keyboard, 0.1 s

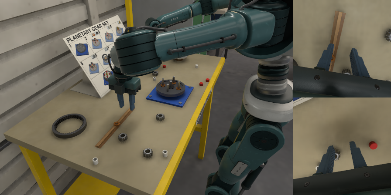R 14 517 1105, -1 100 1, 56 0 83, 33. L -98 498 703, 0 100 0, 90 0 -44, 36. Base. Camera 563, -2 55 83, 100 4 0

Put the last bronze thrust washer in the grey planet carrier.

L> a10 f4 s11
